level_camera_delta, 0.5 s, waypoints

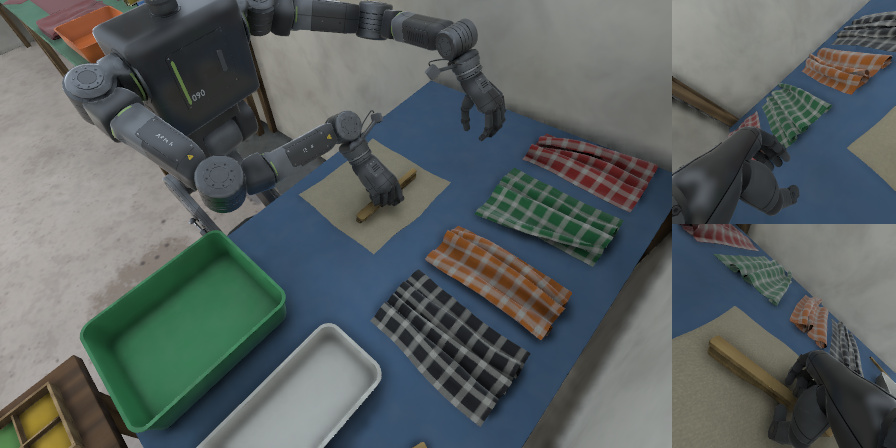R 37 735 639, 0 100 0, 73 0 -68, 17, tips 17 24 106, 17 69 108, 6 44 73, -10 41 64, -22 40 57. L 282 639 766, 0 100 0, -65 0 76, 35, tips 15 -22 125, 21 -71 126, 4 -72 125, -12 -72 122, -27 -74 109. Base. Camera 740, -9 79 61, 99 12 0

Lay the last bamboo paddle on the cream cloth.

R500491500500500500499t500501500i499500500m500500500r500499502l501498502 L500500500500500500501t500500500i500501500m500501500r500500500l500501500 B500500500
